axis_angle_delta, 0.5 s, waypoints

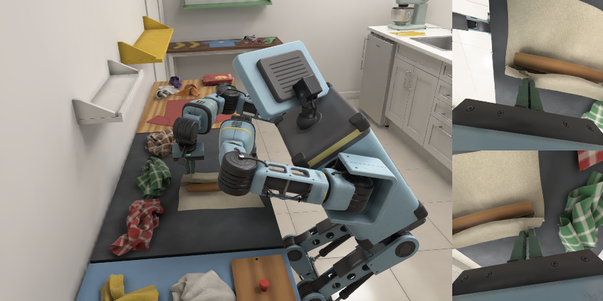R 561 -119 887, 0 -28 -96, 100 0 0, 7. L 371 -114 886, 1 -27 -96, 100 1 0, 2. Base. Camera 476 1099 1600, -4 -88 -46, -100 7 -4

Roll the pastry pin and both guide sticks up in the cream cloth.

right position: 0.0 -1.5 0.1; gripper: 0.7
left position: 0.0 -1.4 0.1; rotation: -0.62 -0.66 0.42 0.1; gripper: 0.3
base: 0.0 1.5 0.0
